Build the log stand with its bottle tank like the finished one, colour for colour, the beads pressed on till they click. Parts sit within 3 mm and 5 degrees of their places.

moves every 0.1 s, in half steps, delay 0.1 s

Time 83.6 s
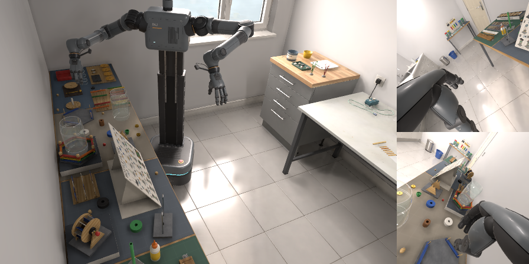C537 R331718650500600499523499403023t517527624i525566625m506566624r487540567e348674760 L537702596500600500455500589096t517513622i529394623m506393625r482393621e580632684

R500500500500498500500 B500500574
R500500500 L501500502 B500500577
B500500578
R502500500 B500500578
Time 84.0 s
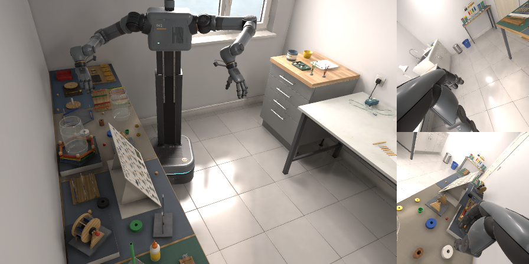C537 R353718623500600500545499411023t517527624i525566625m506566624r487540567e346674735 L567702617500600500436500577096t517513622i529394623m506393625r482393621e589632711

B500500577
B500500572
B500500566
B500500558
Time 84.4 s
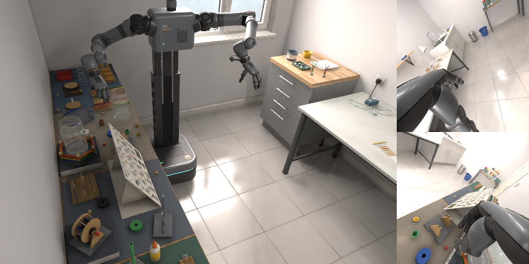C537 R382718602500600500564500423023t517527624i525566625m506566624r487540567e349674709 L591702644500600500420500561096t517513622i529394623m506393625r482393621e591632742

R498500502 B500500549
L498498498 B500500539
R496500499 B500500528
R496500499 L497500497 B500500517
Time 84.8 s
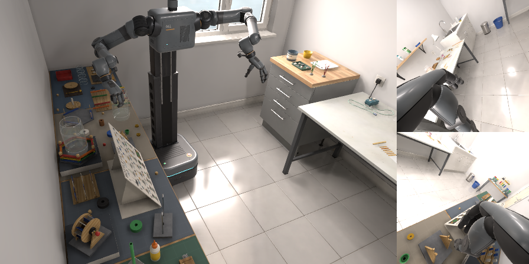C537 R401718593500600500574500433023t517527624i525566625m506566624r487540567e355674692 L603702664500600500413500549096t517513622i529394623m506393625r482393621e588632762

R496500501500502500500 L497500497 B501500507
B508500501
B521500499
B535500499
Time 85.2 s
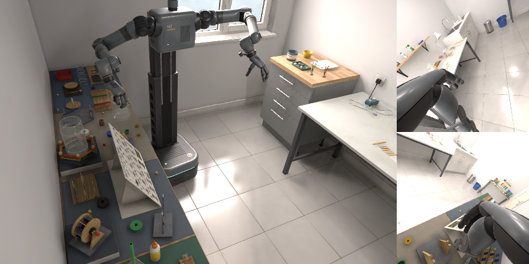C537 R405718590501600499575499434023t517527624i525566625m506566624r487540567e357674688 L605702665500600500412500547096t517513622i529394623m506393625r482393621e588633765

B546500500
B555500500
B560500500
B561500500
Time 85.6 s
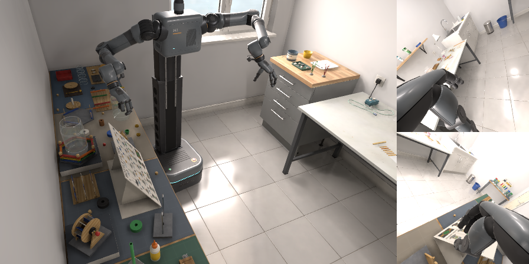C537 R416718572500600500575500434023t517527624i525566625m506566624r487540567e367674673 L616702646500600500412500547096t517513622i529394623m506393625r482393621e598633749

B559500500
B555500500
B547500500
B536500501
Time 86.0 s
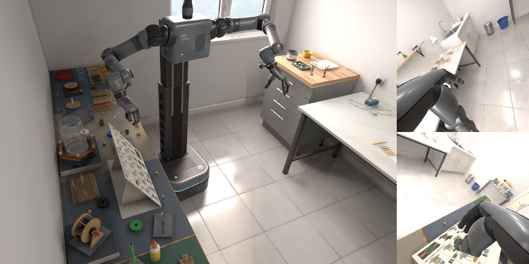C537 R430718550500600500575500434023t517527624i525566625m506566624r487540567e380674651 L630702625500600500412500547096t517513622i529394623m506393625r482393621e612633727

B523500501
B509500500
B501500496
B499500488
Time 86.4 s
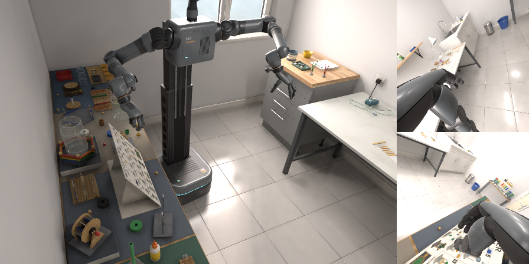C537 R435718542500600500575500434023t517527624i525566625m506566624r487540567e386674641 L635703617500600501412499547096t517513622i529394623m506393625r482393621e618633718

B499500479
L502502492 B500500470
R501504494 L502504490 B501500462
R498502498 B501500455
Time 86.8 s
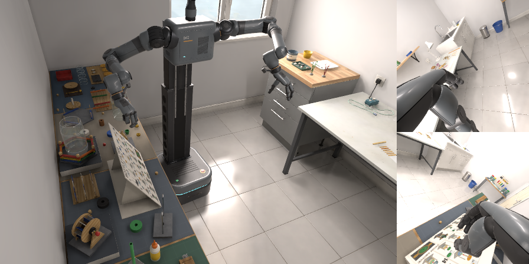C537 R424718548500600500570500429023t517527624i525566625m506566624r487540567e384674647 L629702609500600500415500553096t517513622i529394623m506393625r482393621e619633711

B500500449
L496496503 B499500444
B500500437
B500500431
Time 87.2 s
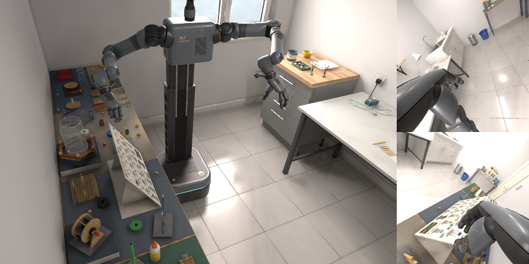C537 R403718560500600500558500419023t517527624i525566625m506566624r487540567e379674664 L614702588500600500424500565096t517513622i529394623m506393625r482393621e621633691

R500502498 L500502496 B500500427
B500500424
B500500421
R498498502 B500500418
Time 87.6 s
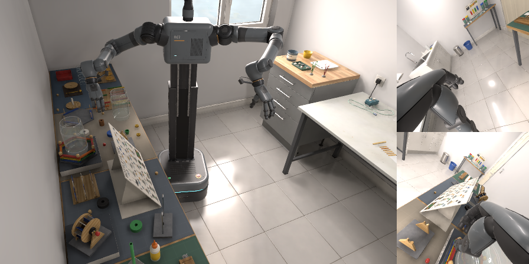C537 R376718582500600500539500408023t517527624i525566625m506566624r487540567e376674688 L589703562500600500441500580096t517513622i529394623m506393625r482393621e619633663

L499498502 B500500416
B500500415
R500500500 B500500416
B500500418
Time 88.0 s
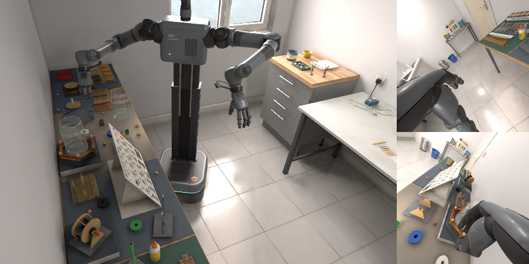C537 R353718614500600500515500401023t517527624i525566625m506566624r487540567e379674716 L554702542500600500463500593096t517513622i529394623m506393625r482393621e608633631

B500500420
B500500423
B500500427
B500500432
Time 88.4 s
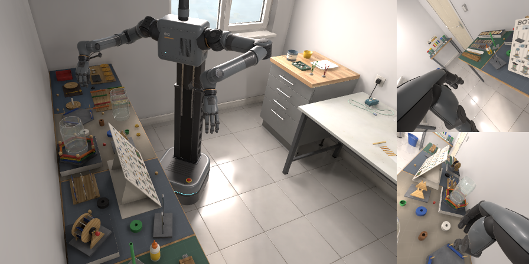C537 R339718649500600500491500400023t517527624i525566625m506566624r487540567e389674742 L517702531500600500486500599096t517513622i529394623m506393625r482393621e591633604

B500500437
R501500499 B500500443
L503500500 B500500449
B500500457
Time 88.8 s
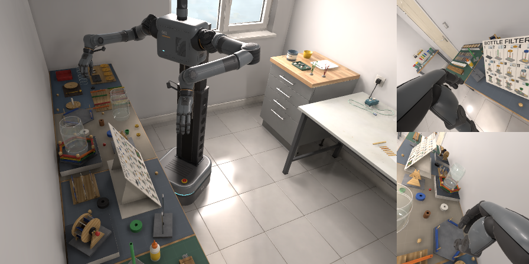C537 R335718677500600500472500404023t517527624i525566625m506566624r487540567e402674761 L487702528500600500504500600096t517513622i529394623m506393625r482393621e572633586

R501498498 B500500465
L503500500 B500500471
B500500479
R501500498 L503500499 B500500488
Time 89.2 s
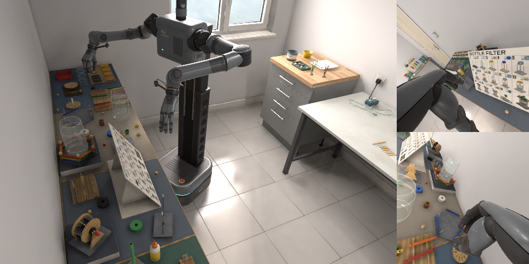C537 R334718693500600499463499407023t517527624i525566625m506566624r487540567e410674770 L471702529500600500515500599096t517513622i529394623m506393625r482393621e560633578

R499500497 L503500499
L503500499
hold
hold
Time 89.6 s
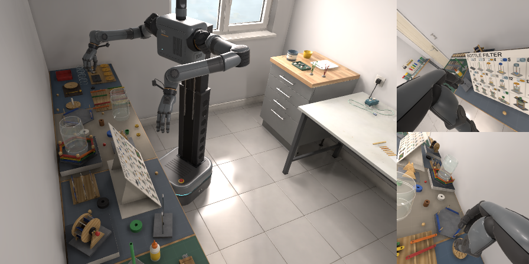C537 R334718695500600500461500408023t517527624i525566625m506566624r487540567e412674772 L469702529500600500516500599096t517513622i529394623m506393625r482393621e558633576

hold
hold
R500506500 L500504500
R500518500e500518500 L500518500e500518500
R500534500e500536500 L500536500e500536500
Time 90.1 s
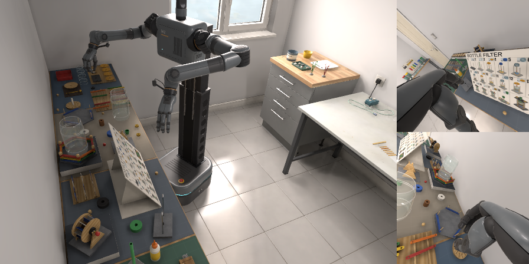C537 R334719695500600500462500408023t517527624i525566625m506566624r487540567e412674772 L470703529500600500516500599096t517513622i529394623m506393625r482393621e558633577

R500546500e500546500 L500548500e500546500
R500552500e501546498 L500552500e498548499
R500548500e501544498 L500546500e500544500
R500540500e500540500 L500538500e500538500
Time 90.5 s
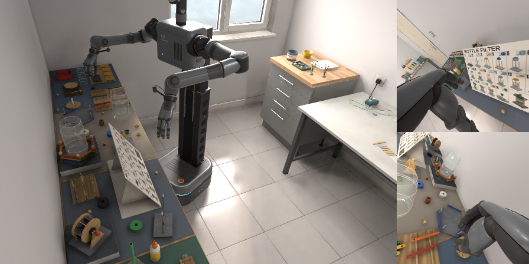C537 R334728695500600500462500408023t517527624i525566625m506566624r487540567e412683771 L470713529500600500516500599096t517513622i529394623m506393625r482393621e558642576

R500536500e499538502 L500536500e500538500
R500526500e499536502 L500526500e502534501
hold
L500500500
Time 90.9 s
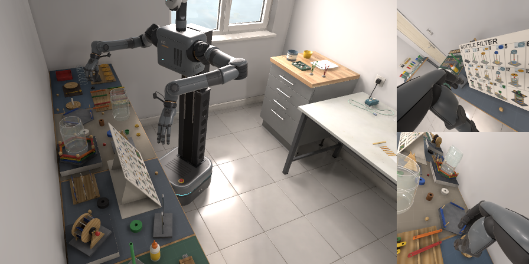C537 R334736695500600500461500408023t517527624i525566625m506566624r487540567e412692772 L470720529500600500516500599096t517513622i529394623m506393625r482393621e558650577

hold
hold
hold
R498502506500494500500t500501500
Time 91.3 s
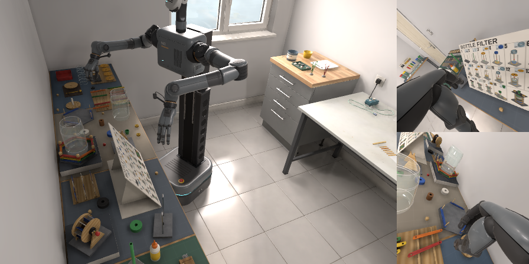C537 R334736695500600500461500408023t517527624i525566625m506566624r487540567e412692772 L470720529500600500516500599096t517513622i529394623m506393625r482393621e558650577

R497502515500488500500t500505499i500498500m500499500r500500499
R495500526500478500500t500501500i500499500r500499500
R494500534500468500500t500505499i500497500m500498500r500500499
R492498538500464500500t500499500i500499500m500500501r500500501
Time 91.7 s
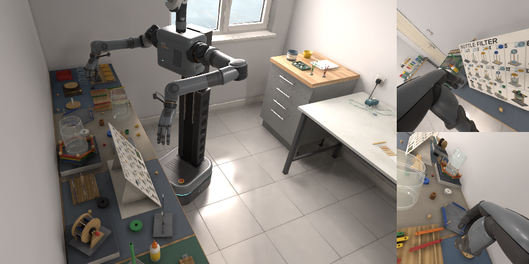C537 R334736698500600500470500405019t517530623i525565625m506565624r487540566e411692772 L470720529500600500516500599096t517513622i529394623m506393625r482393621e558650577

R491498540500464500500i500501500
R491500540500464500500i500501500
R491500540501462498500
R493500541503462499500
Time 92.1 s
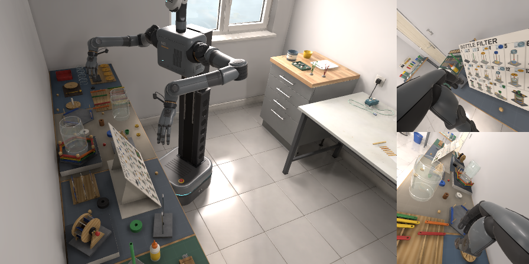C537 R332736706500600499497499400020t517529623i525565625m506565625r487540567e408690771 L469720529500600500516500599096t517513622i529394623m506393625r482393621e558650577

R493502541502462501500
R493510541500464500500
R492520538500466500500
R492534531503472499500
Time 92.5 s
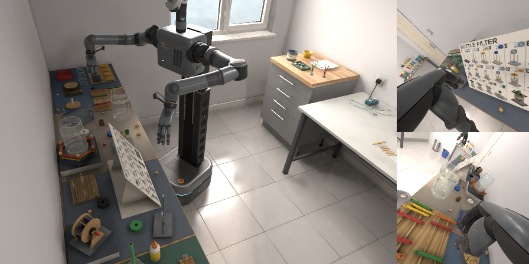C537 R330737715500600499525499403020t517529623i525565625m506565625r487540567e403688769 L469720529500600500516500599096t517513622i529394623m506393625r482393621e558650577

R494546520503480499500
R498552511
R500552504500498500500
R502554501
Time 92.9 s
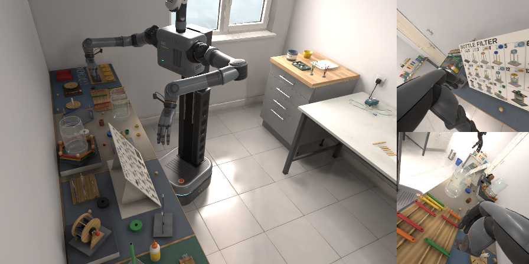C537 R329746720500600500540500408020t517529623i525565625m506565625r487540567e399689766 L469720529500600500516500599096t517513622i529394623m506393625r482393621e558650577

R500554500
R500552500
R500552500e497512491
R500554500
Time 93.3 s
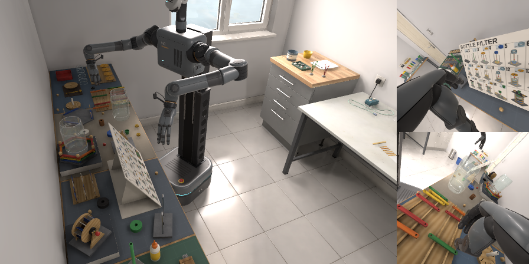C537 R329758720500600500540500408020t517529623i525565625m506565625r487540567e398694763 L470720529500600500516500599096t517513622i529394623m506393625r482393621e558650577

R500552500
R500552500
R500552500
R500546500
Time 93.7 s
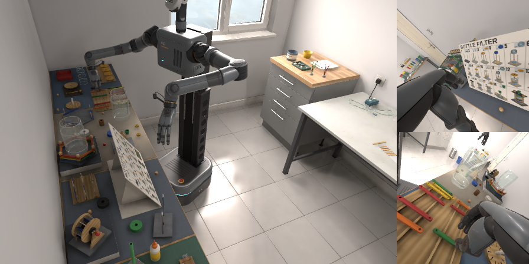C537 R329769720500600500540500408020t517529623i525565625m506565625r487540567e397697760 L469720529500600500516500599096t517513622i529394623m506393625r482393621e558651577

R500536500
R500518500
hold
hold
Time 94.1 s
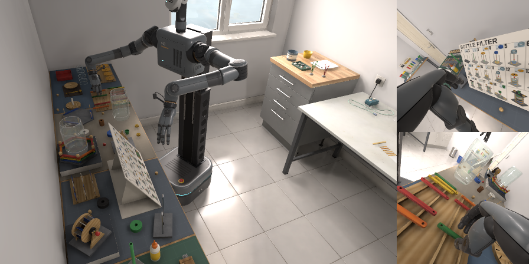C537 R329777720500600500540500408020t517529623i525565625m506565625r487540567e396700757 L469720529500600500516500599096t517513622i529394623m506393625r482393621e558651577

hold
hold
R503502499
R504506500
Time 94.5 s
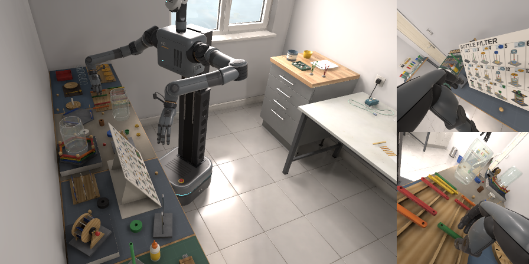C537 R329777720500600500540500408020t517529623i525565625m506565625r487540567e397700757 L469720529500600500516500599096t517513622i529394623m506393625r482393621e558651577

R504508500
R504508500
R504508500502500501500
R504510500
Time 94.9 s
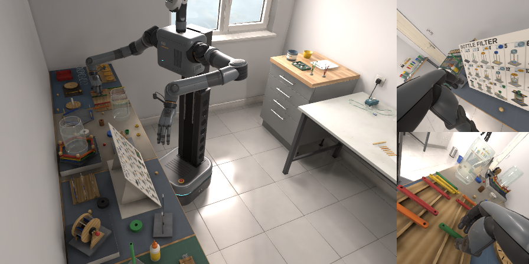C537 R330779720500600500540500408020t517529623i525565625m506565625r487540567e397701757 L469720529500600500516500599096t517513622i529394623m506393625r482393621e558651577

R502510501
R500510500
R500510500
R500510500
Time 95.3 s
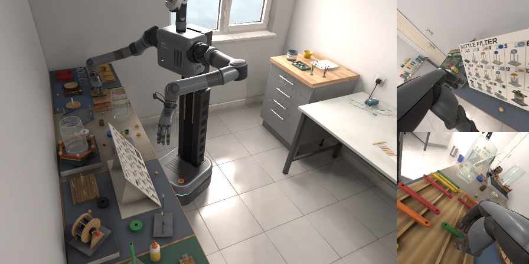C537 R330781720500600500540500408020t517529623i525565625m506565625r487540567e397701756 L469720529500600500516500599096t517513622i529394623m506393625r482393621e558651577

R498510499
R498510499
R500510500
R503508499
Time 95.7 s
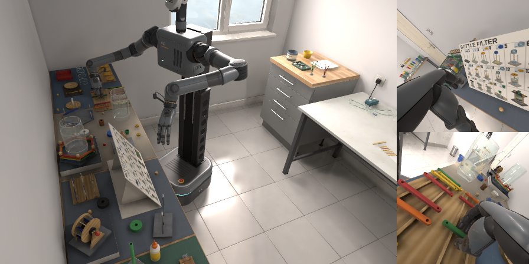C537 R330783720500600500540500408020t517529623i525565625m506565625r487540567e397702755 L469720529500600500516500599096t517513622i529394623m506393625r482393621e558651577

R500500500
hold
Ri500501500
R502500501
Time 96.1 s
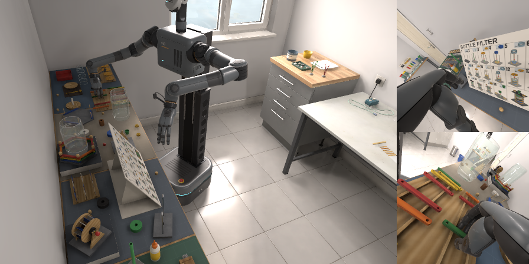C537 R330783720500600500540500408020t517529623i525565625m506565625r487540567e397702755 L470720529500600500516500599096t517513622i529394623m506393625r482393621e558651577

Rm500500499
hold
Ri500499500m500498499
Rt500504500i500496500m500496500
hold
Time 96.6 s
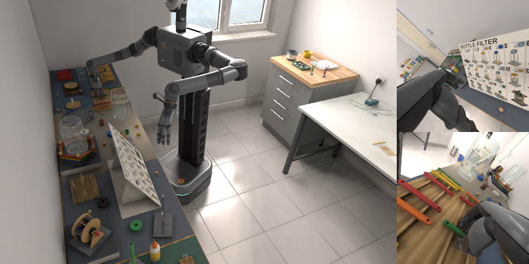C537 R330783720500600500540500408019t517529623i525565625m506564624r487540567e397702755 L469720529500600500516500599096t517513622i529394623m506393625r482393621e558651577

Ri500495500m500496500
Rt500503500i500495500m500496500
Rt500503500i500495500m500496500
Ri500495500m500496500
